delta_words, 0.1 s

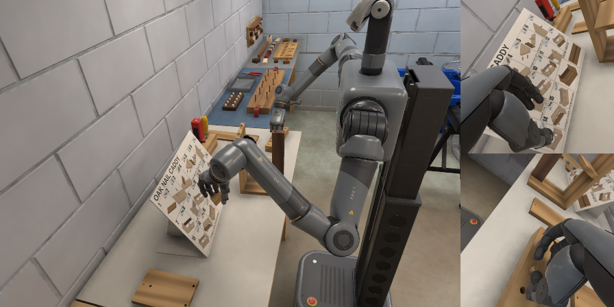R 186 844 1369, 0 100 -1, -44 -1 -90, 7, tips 17 30 108, 25 62 109, 6 44 74, -13 40 66. L -93 656 726, 0 100 0, 56 0 -83, 41, tips 17 -18 123, 26 -75 125, 6 -75 125, -15 -75 121. Base. Camera 892, -5 57 82, 100 8 0

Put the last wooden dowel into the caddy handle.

R down 7 tipaway 0 open 1t500500500i500500500m500501499r500500499 L right 0 open 1t500501500i500500500m500500500r500500500 B500500500
